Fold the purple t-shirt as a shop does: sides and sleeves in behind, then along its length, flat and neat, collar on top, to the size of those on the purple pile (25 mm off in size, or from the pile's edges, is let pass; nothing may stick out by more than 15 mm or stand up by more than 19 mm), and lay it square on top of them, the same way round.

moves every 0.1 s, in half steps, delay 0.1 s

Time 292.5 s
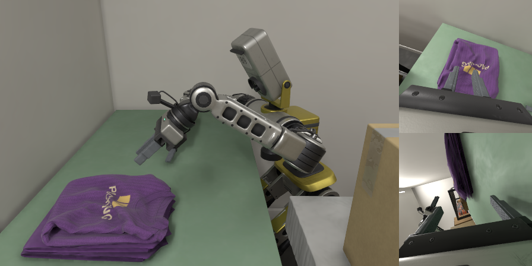C522 R466619510478522405505598522110e488608633 L461582418426567494492500600031e563583423

R508500474500494500500 L528500473500494500500 B500500480
R511500472500492500500e487490475 L532498471500494500500 B500500479
R510500470500492500500e487484475 L533500470500492500500 B500500478
R510500470500492500500e487488475 L537500468500492500500 B500500478
R511502468500492500500e486490473 L537502465500492500500 B500500477
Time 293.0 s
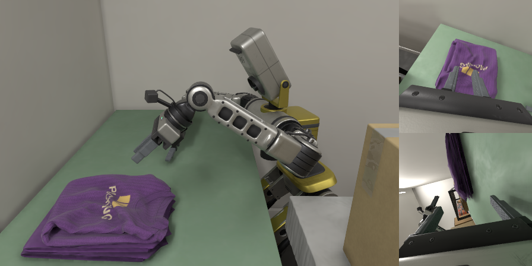C522 R466619511477522405505597522110e492605634 L459582420426567495494500600031e559585422

R511498465498492501500e486484473 L539498464500492500500 B500500477
R511500465500492500500e486484469 L538500463502492499500 B500500476
R511500465500492500500 L540502462502490499500 B500500476
R513498464500490500500 L540500462499490498500 B500500475
R513500464500490500500 L542498461500490500500 B500500475
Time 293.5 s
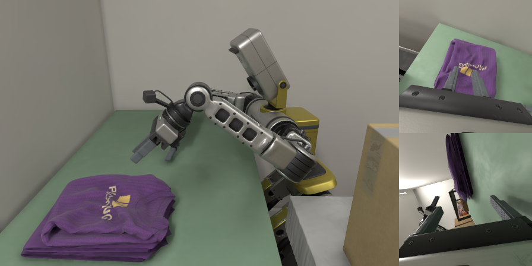C522 R466619512476522405505598521110e495602634 L458582421426567496494500600031e557587421

R512500462500490500500 L542500461500492500500 B500500476
R512502462500490500500 L543502460500490500500 B500500476
R512500462500492500500 L543500460500490500500 B500500476
R511500465500492500500 L542500461500490500500 B500500476
R510500463500490500500 L540500462499492498500 B500500476
